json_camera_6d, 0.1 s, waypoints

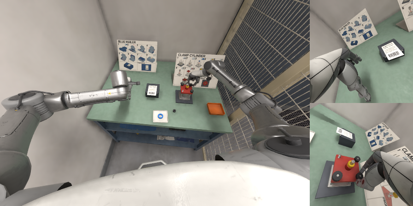R 308 -160 871, 1 58 82, -81 -47 34, 10, tips 16 33 134, 16 71 136, 7 48 71, -10 45 63. L -173 -86 732, 0 58 81, 16 80 -57, 104, tips 9 10 133, 25 -112 135, 6 -113 135, -11 -113 131. Base. Camera 756, 0 -58 -82
{"right": {"position": [0.308, -0.160, 0.871], "rotation": [-0.580, 0.668, -0.466, -0.815, -0.471, 0.339], "gripper": 0.010, "thumb": [0.016, 0.033, 0.134], "index": [0.016, 0.071, 0.136], "middle": [0.007, 0.048, 0.071], "ring": [-0.010, 0.045, 0.063]}, "left": {"position": [-0.173, -0.086, 0.732], "rotation": [0.988, -0.127, 0.092, 0.157, 0.804, -0.573], "gripper": 0.104, "thumb": [0.009, 0.010, 0.133], "index": [0.025, -0.112, 0.135], "middle": [0.006, -0.113, 0.135], "ring": [-0.011, -0.113, 0.131]}, "base": [0.000, 0.000, 0.000]}

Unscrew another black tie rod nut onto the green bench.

{"right": {"position": [0.309, -0.159, 0.871], "rotation": [-0.681, 0.596, -0.425, -0.732, -0.550, 0.402], "gripper": 0.011, "thumb": [0.016, 0.033, 0.134], "index": [0.016, 0.071, 0.135], "middle": [0.007, 0.048, 0.071], "ring": [-0.010, 0.045, 0.064]}, "left": {"position": [-0.173, -0.086, 0.732], "rotation": [0.988, -0.127, 0.091, 0.157, 0.805, -0.572], "gripper": 0.104, "thumb": [0.009, 0.010, 0.133], "index": [0.025, -0.112, 0.135], "middle": [0.006, -0.113, 0.135], "ring": [-0.011, -0.113, 0.131]}, "base": [0.000, 0.001, 0.000]}
